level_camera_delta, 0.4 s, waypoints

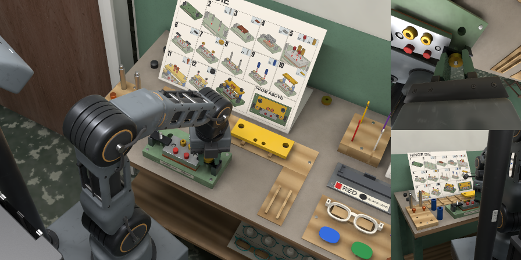R 48 1077 767, 0 100 0, 100 0 7, 27. Base. Camera 1152, 1 78 62, 100 -1 0

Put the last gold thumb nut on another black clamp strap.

R500500500500499500515 B500500500
